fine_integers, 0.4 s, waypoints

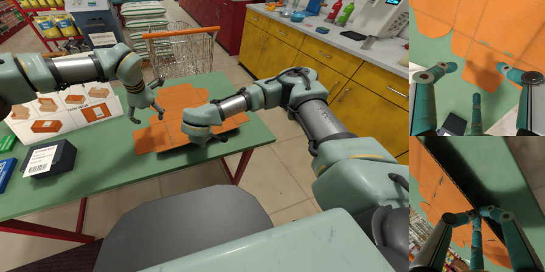R 495 -110 47, 46 -16 -87, -34 87 -35, 0, tips 0 -5 144, 11 5 146, -5 3 146. L 600 85 126, 23 0 -97, -48 -87 -11, 81, tips 0 49 147, 42 -24 146, -42 -25 146. Base. Camera 100 -19 544, 62 -16 -77, -25 -97 0
49544,-11020,4715,-5861,26163,-3753,0,0,-467,14437,1112,515,14590,-510,301,14574,60028,8456,12589,-29632,7872,-3456,8097,0,4857,14655,4217,-2425,14618,-4154,-2454,14604,0,0,0

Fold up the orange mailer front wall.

47792,-8643,4373,-5730,26301,-3743,3269,0,1785,12776,-2100,-1227,11865,2593,-1519,11582,60047,8448,12573,-29631,7874,-3451,8145,0,4842,14606,4246,-2435,14620,-4178,-2473,14607,1359,-2607,148
